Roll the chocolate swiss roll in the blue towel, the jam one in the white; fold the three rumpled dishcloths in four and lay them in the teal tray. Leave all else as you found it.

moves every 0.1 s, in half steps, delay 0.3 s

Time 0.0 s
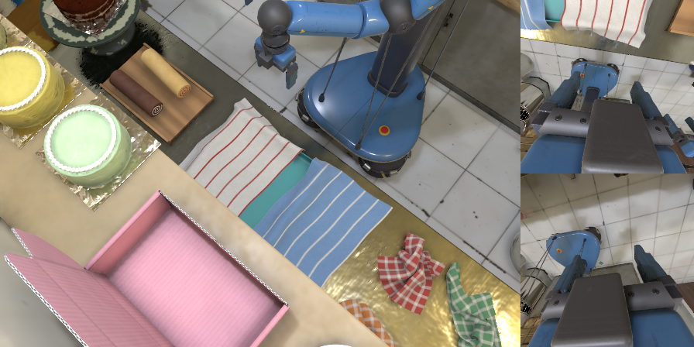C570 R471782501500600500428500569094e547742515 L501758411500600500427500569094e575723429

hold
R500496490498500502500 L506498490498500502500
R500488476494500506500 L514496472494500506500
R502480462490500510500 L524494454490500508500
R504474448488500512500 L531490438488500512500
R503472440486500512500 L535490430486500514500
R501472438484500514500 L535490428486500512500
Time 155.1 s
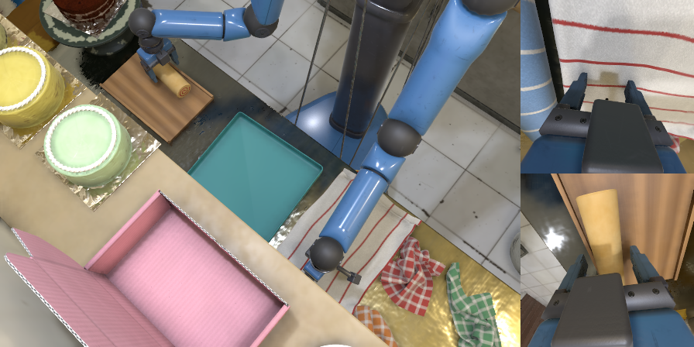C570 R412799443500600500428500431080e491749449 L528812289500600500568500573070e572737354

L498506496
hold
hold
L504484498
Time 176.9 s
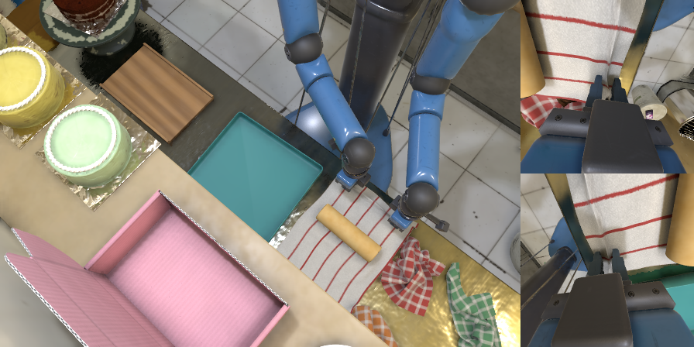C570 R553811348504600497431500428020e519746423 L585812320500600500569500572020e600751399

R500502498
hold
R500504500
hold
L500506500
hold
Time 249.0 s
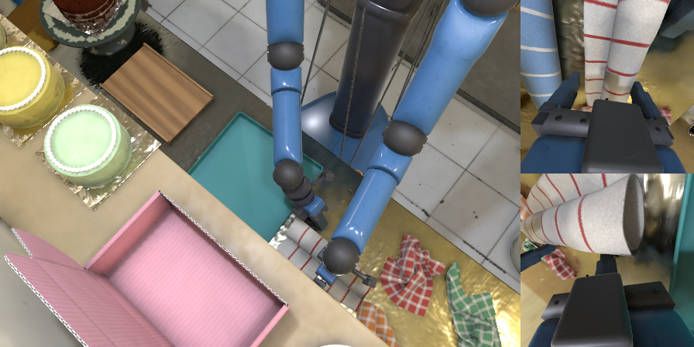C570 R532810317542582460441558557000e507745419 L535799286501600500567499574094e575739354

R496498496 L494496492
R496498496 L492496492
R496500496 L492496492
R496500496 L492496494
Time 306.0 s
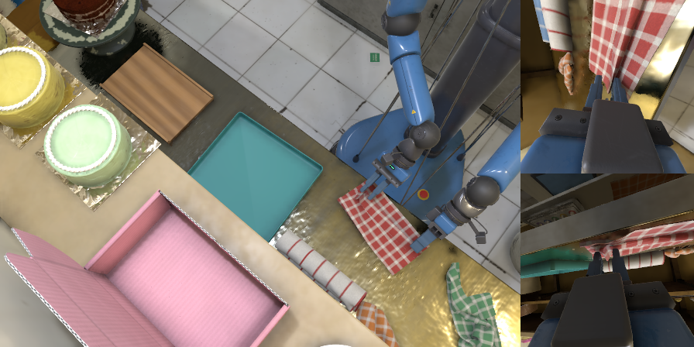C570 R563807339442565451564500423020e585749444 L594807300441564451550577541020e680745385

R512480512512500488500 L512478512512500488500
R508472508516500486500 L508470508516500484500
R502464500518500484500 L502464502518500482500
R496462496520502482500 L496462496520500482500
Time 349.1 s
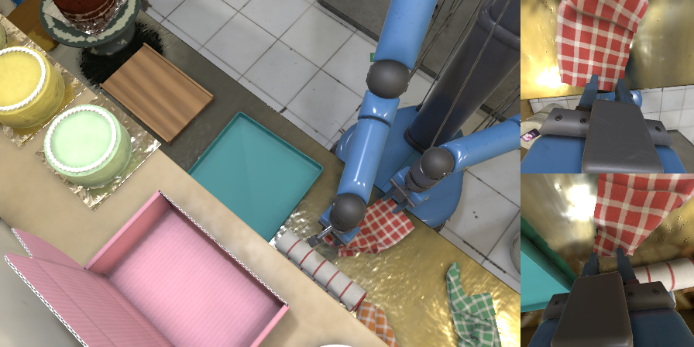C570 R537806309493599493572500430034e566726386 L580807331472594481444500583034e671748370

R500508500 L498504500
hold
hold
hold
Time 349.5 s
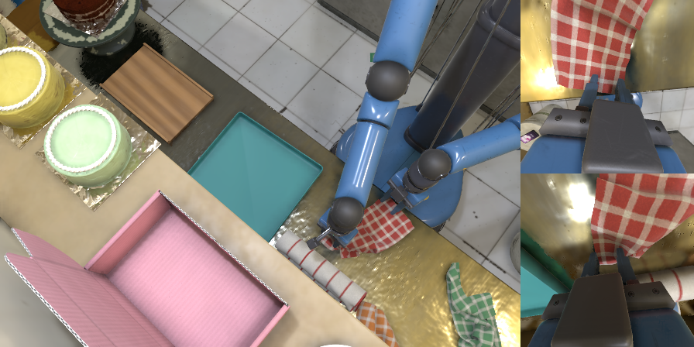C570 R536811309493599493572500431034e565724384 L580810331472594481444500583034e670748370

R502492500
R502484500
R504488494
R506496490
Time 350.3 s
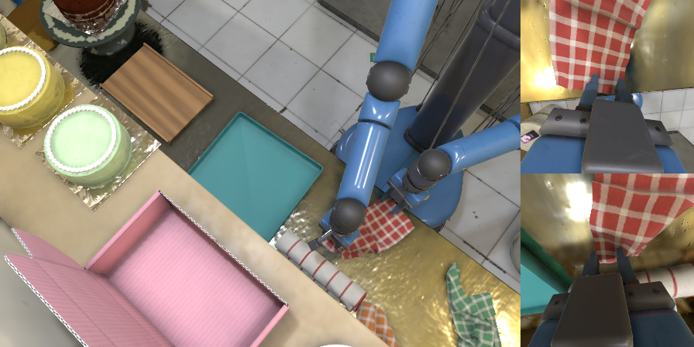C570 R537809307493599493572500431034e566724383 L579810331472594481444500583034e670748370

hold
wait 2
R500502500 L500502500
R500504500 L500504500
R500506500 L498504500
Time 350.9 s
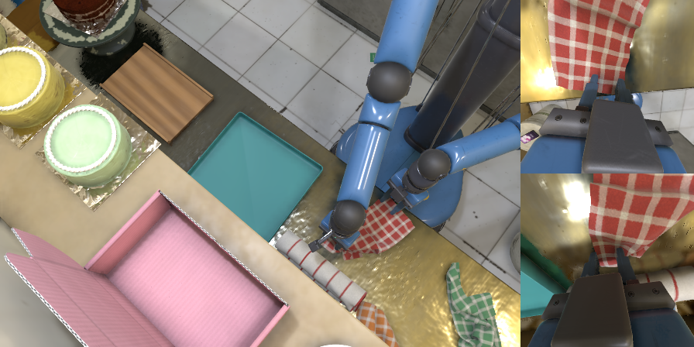C570 R538811307493599493572500431034e565722381 L579810331472594481444500583034e670748370

R500506500500500500490 L498504500500500500490
R500506502500500500490 L500504498500500500490
R500506502500500500490 L500504498500500500490
hold
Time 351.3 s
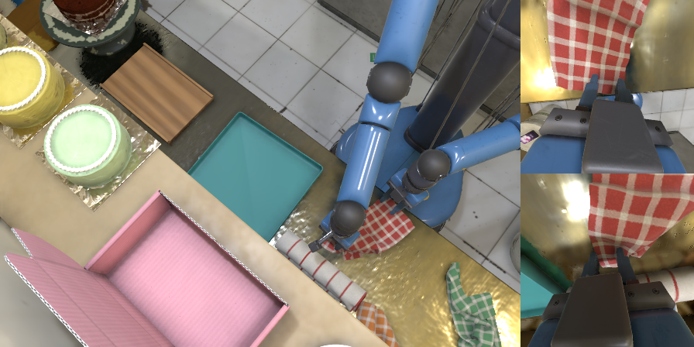C570 R538811307493599493572500431034e565722381 L579811331472594481444500583034e670748370

R498506502502500500490 L498506500502500500493
hold
hold
L500504500
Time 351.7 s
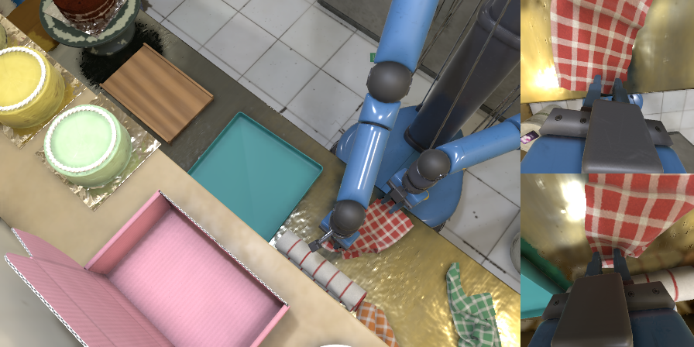C570 R538811307493599492572499431024e565722381 L579811331472594481444500583024e670748370

R500508502502500500492 L500506500500500500491
R500508502502500502492 L500506500500500500491
R500506504502500502495 L500506500502500500495
hold
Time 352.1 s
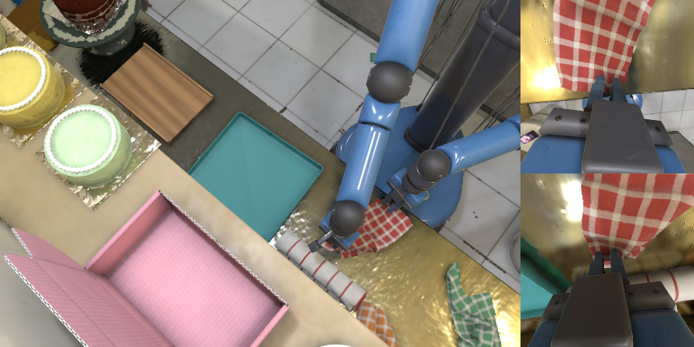C570 R538811307493599492572499431016e565721381 L579811331472594481444500583018e670748370

R498508502500500500500
hold
hold
hold
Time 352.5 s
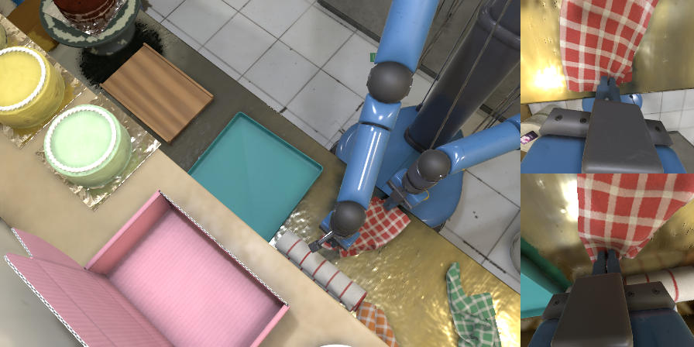C570 R538811306493599492572500431007e565721380 L579811331472594482444500583002e670748370

hold
hold
hold
R500508504
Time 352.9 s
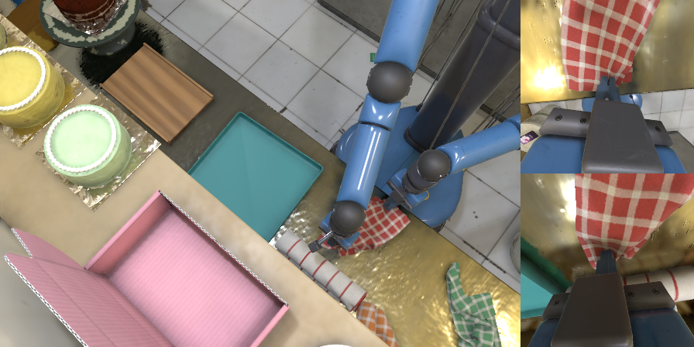C570 R538811306493599492572499431000e565721380 L579811331472594482444500583002e670748370

hold
hold
hold
hold
hold
hold
hold
hold
hold
hold
R500510504
hold
R500508504 L500506500
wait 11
L500508500
hold
L500506500
hold
hold
R500510504
hold
R500508504
hold
hold
L500508500
hold
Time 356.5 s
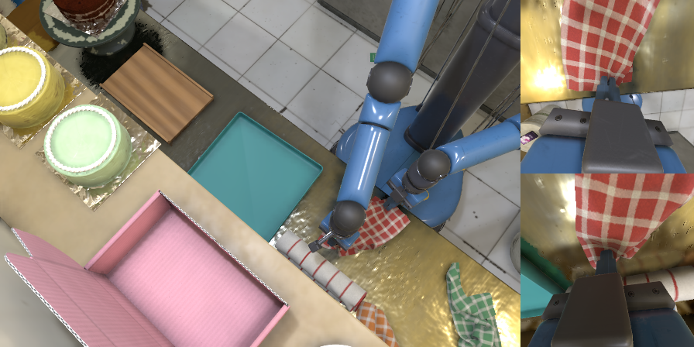C570 R538811306493599492572499431000e565721380 L579811331472594481444500583002e670748370

L500506500
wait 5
R500496504
R498484504
R496478500496500496500
R496480498494500492534
R494490500496500494500
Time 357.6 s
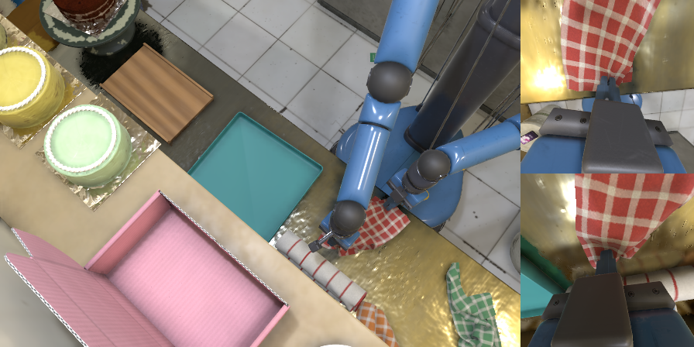C570 R538811307493599492572500431000e565722381 L579811331472594482444500583002e670748370

R490496502
R492500502
hold
hold
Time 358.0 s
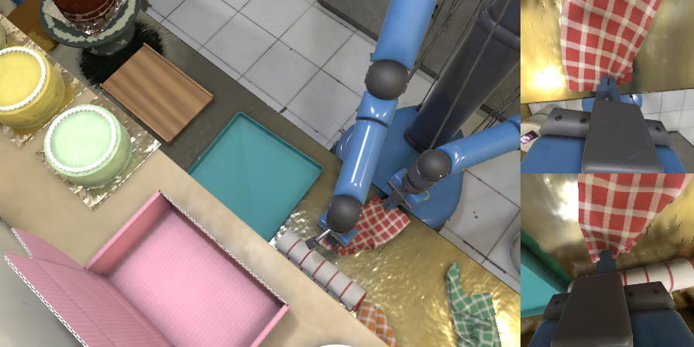C570 R537807307497599489572495431000e565725385 L579811331472594482444500583002e670748370

hold
hold
hold
hold
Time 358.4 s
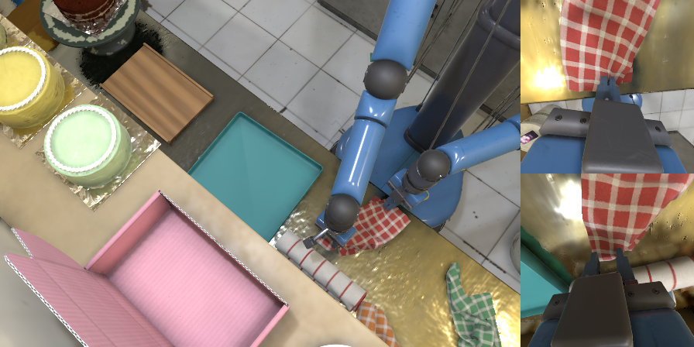C570 R536807307497599489572495431034e564725385 L579811331472594482444500583002e670748370

R500506500
R498510500
R496512498
R496512498
R496512500
R496512500
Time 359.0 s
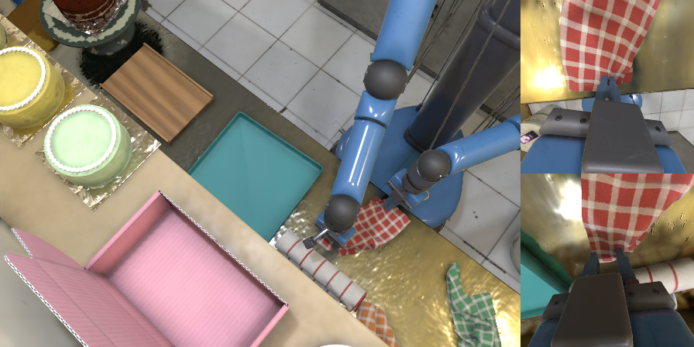C570 R536808307497599489572495431034e564725384 L579811331472594482444500583002e670748370

R498508500
hold
hold
R500502500
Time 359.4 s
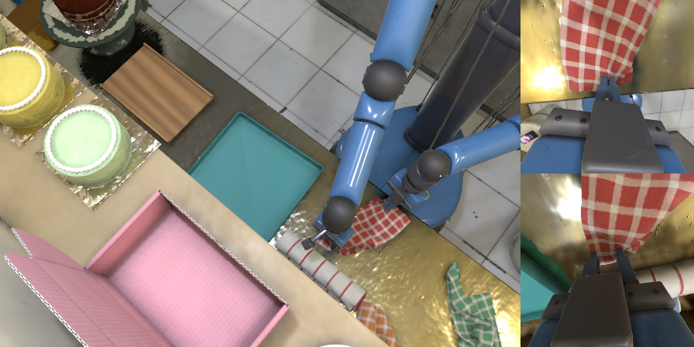C570 R535811307497599489572495431034e563723383 L579811331472594482444500583002e670748370

R500504500
R500506500
R500506498
R500506500500500498490
R500506500500500498490
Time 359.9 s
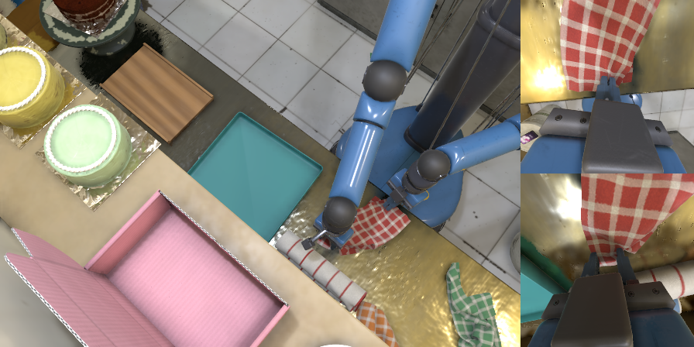C570 R535811307497599489572495431034e563722382 L579811331472594482444500583002e670748370

R500506500500500500490
R500506502500500500490
R500506502500500500493
hold
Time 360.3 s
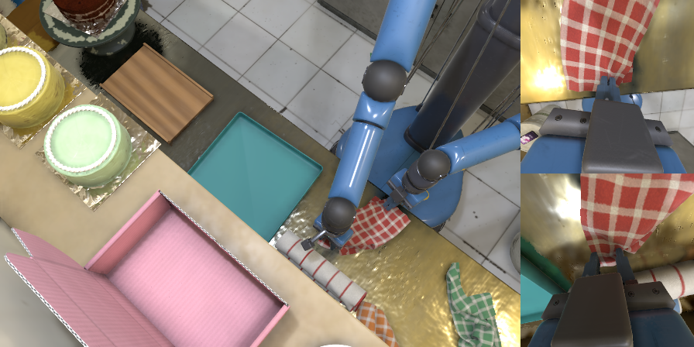C570 R535811307497599489572494431025e562721381 L579811331472594481444500583002e670748370

R498506502500500500491
R498508502500500500491
R498508502502500500495
hold
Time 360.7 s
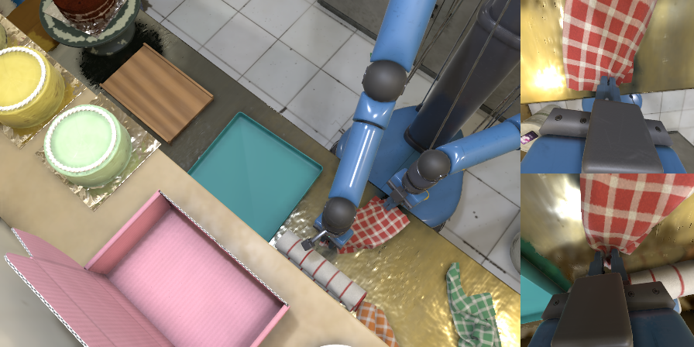C570 R535811306497599489572494431011e563722382 L579811331472594481444500583002e670748370

R500506502
hold
hold
hold
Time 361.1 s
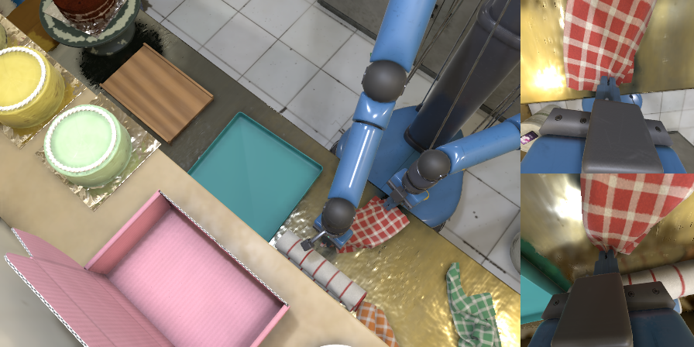C570 R535811306498599489572494431002e562721381 L579811331472594481444500583002e670748370

R500506502502506500500 L500498500502504496500
R500502502506514500500 L502488500504508492500
R502496500508520498500 L502472500506512488500
R502488500510526496500 L504458500508514488500
R500476500510528496500 L510450498504512492500
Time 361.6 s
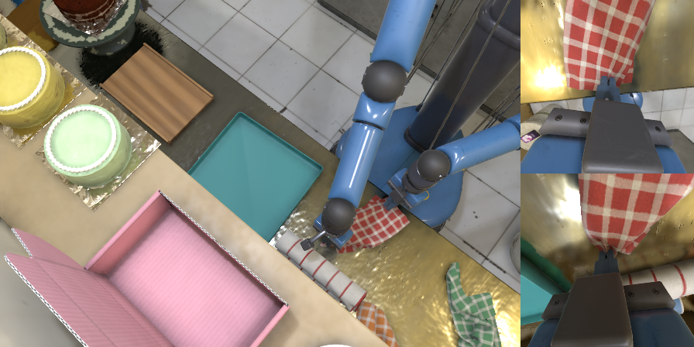C570 R535811307498599490570495428002e562721381 L579810331474595483446500584002e670748370

R502468502510528498500 L514448496502512498500
R504458506508522498500 L516450496500512500500
R504450508504514498500 L516454496498510500500
R504446512500512500500 L518456492498514498500
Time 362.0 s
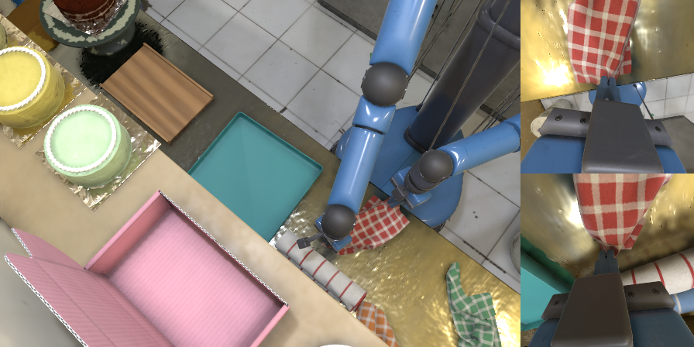C570 R535808306499600498555499416002e561715376 L581801331479597489454500589002e667749369

R504442516500514500500 L520454486496520496500
R504440520498518498500 L520454484494522498500
R504440522494524496500 L522458482492524498500
R506444526490528496500 L522464480490524498500
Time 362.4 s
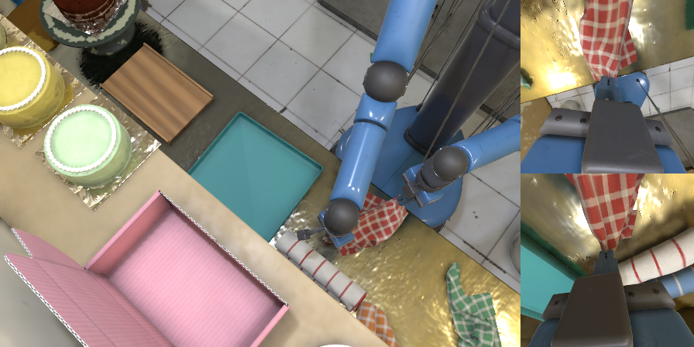C570 R536797308499600500544500410002e563721381 L585790329478597490463501593002e668748370

R508452528490528498500 L518466480490524498500
R508460528488528498500 L516468480490524498500
R508464528488528496500 L516470480490524498500
R510468530488528496500 L516472480490524498500
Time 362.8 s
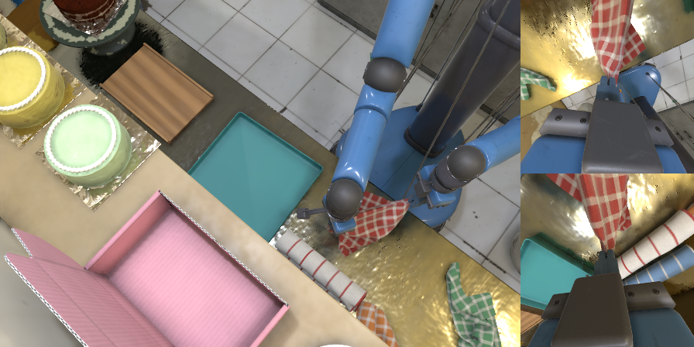C570 R537784313501600494526494404002e565729390 L589781325477597488481507598002e669748370

R512470530488528498500 L514474482490524498500
R514470530488528500500 L514474484488524500500
R516470532488528500500 L514474484488524502500
R518472534486526502500 L514476484490524500500
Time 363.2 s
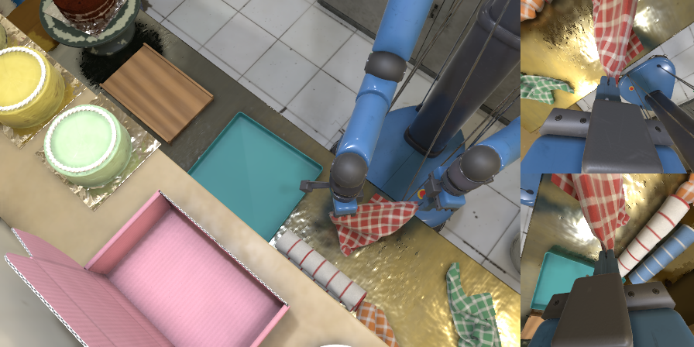C570 R539776320500599484505484401002e568736399 L593775321476596486500515599002e668748371

R520474534486526502500 L514478486490524500500
R522476536488528502500 L512478488490524502500
R524478538488528502500 L512480492490524502500
R528478540488528504500 L512480492490524502500
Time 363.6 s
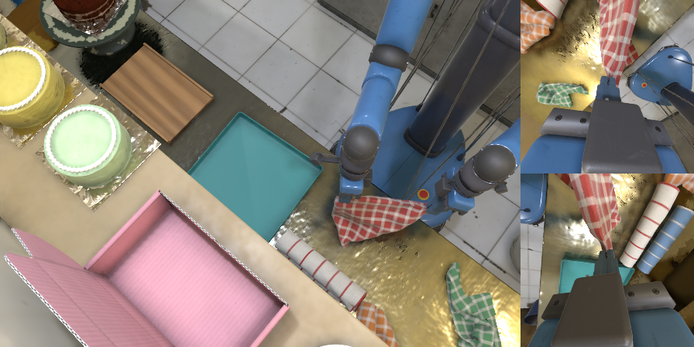C570 R543770327495597475485474405002e573741409 L596769317472595483518523596002e669748371

R530478540488528506500 L512480492490524504500
R532480542488526506500 L512480494490524504500
R534482544488526504500 L514482496490524504500
R536484544490526504500 L514482500490524504500
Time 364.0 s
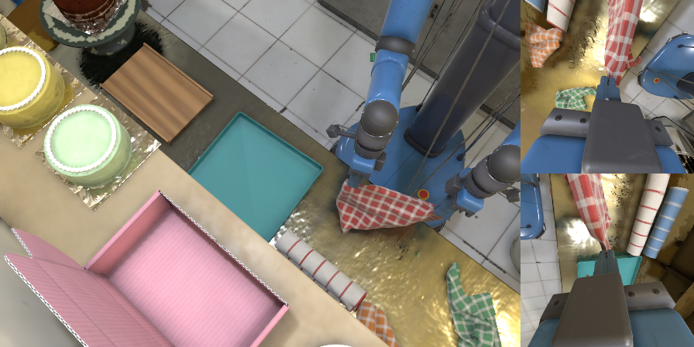C570 R549764335486594467466465413002e578746420 L598765315467593481534530589002e670748373

R540486546492524506500 L516484504492524504500
R542490548494522504500 L522488512496524504500
R544498548498518500500 L528498522500522502500
R544508548504514496500 L534508532502518496500
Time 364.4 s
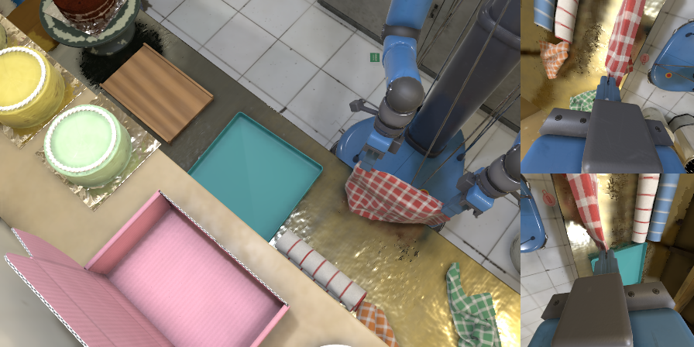C570 R557760345475590463451456425002e584748433 L602761314461590481549538579002e672748376

R544518548508512494500 L536518538506514492500
R544524548510510492500 L536528538512512490500
R542530546512508488500 L536536536514508488500
R536536540514506488500 L530538532512504488500
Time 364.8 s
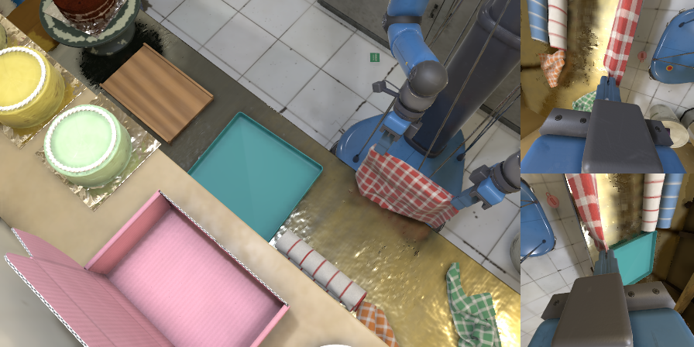C570 R567761356471590467442456432002e586749443 L608761320458590488561537570002e675747382

R530542532514502488500 L522538524510502490500
R520542522510500490500 L516536516508502492500
R510534510506500494500 L508530508506500494500
R504522504504500496500 L504518502
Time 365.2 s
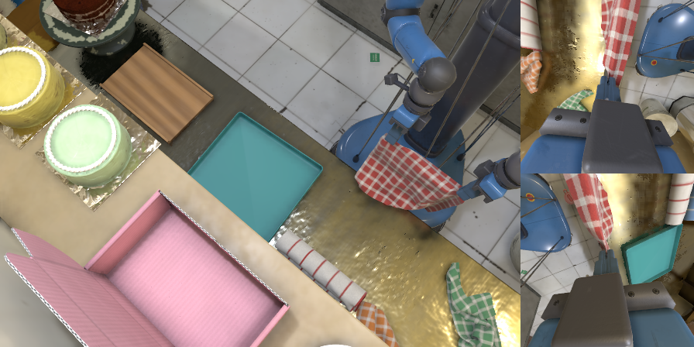C570 R575768365477594476435467431002e585748449 L615769327466594498567526570002e678745388

L502506500
hold
L500500500
hold
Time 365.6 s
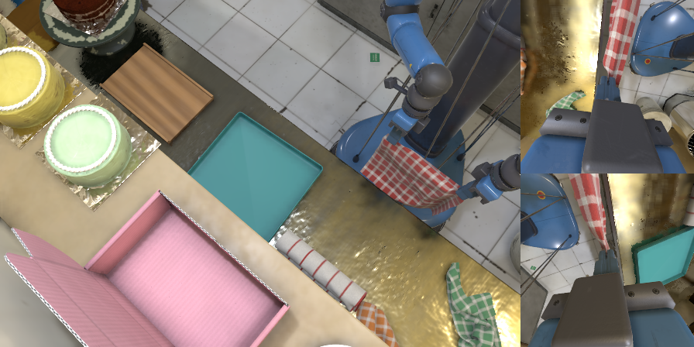C570 R577774367481596481434473430002e585748452 L617774329469595502568521571002e679745389

hold
hold
hold
hold
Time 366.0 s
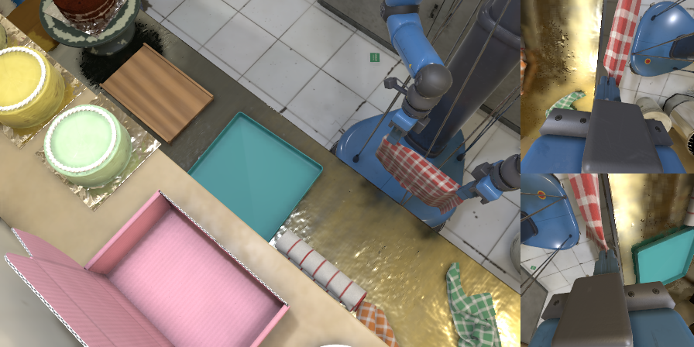C570 R577774367481596481434473430002e585748452 L617774329469595502568521571002e679744389

hold
hold
hold
hold
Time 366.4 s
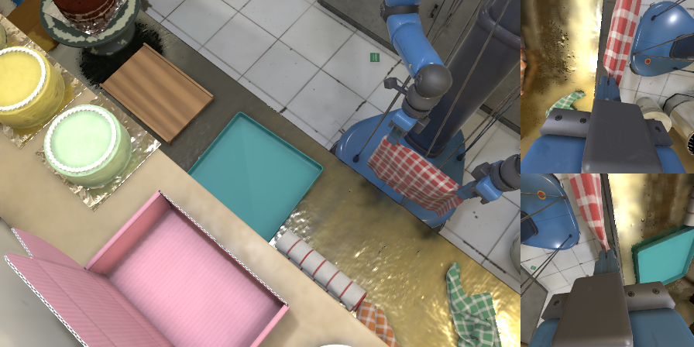C570 R577774367481596481434473430002e585748452 L617774329469595502568521571002e679744389

hold
hold
hold
hold
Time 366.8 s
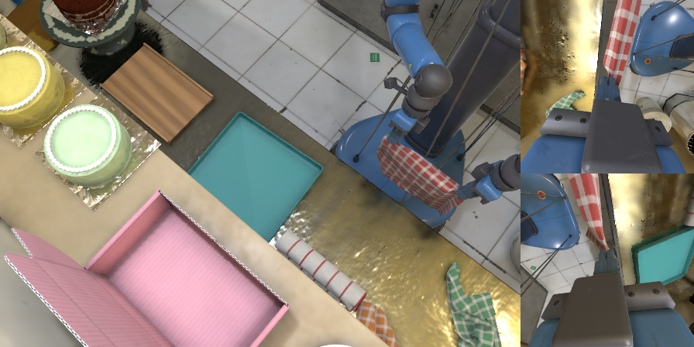C570 R577774367481596481434473430002e585748452 L617774329469595502568521571002e679744389

hold
hold
hold
hold
